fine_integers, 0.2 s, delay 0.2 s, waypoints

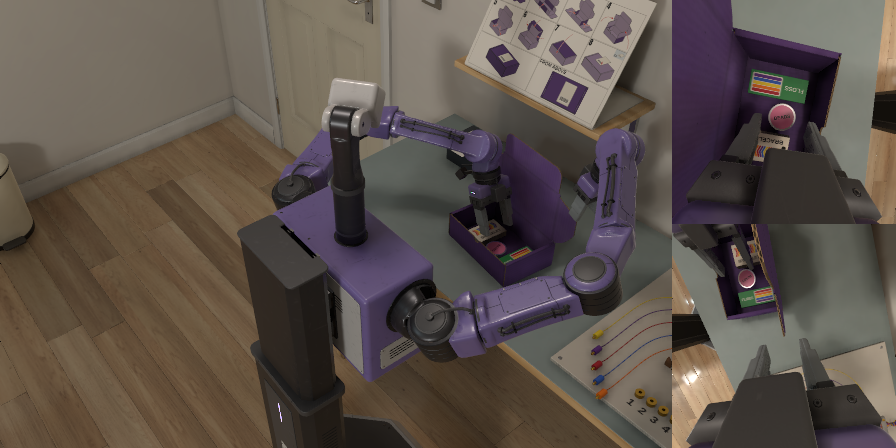R 583 -158 1012, 3 27 -96, 99 -12 0, 44. L 516 38 869, -4 -37 -93, -100 10 0, 62. Base. Camera -569 -929 2125, 40 64 -65, 82 -57 -6
58341,-15816,101247,-22016,-19520,-3079,4354,51601,3824,86907,19072,-21003,3662,6197,0,0,0

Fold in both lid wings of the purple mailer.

58396,-15812,101179,-22021,-19518,-3077,4354,52365,7993,91706,20856,-19763,3064,6197,-2,-2,-7
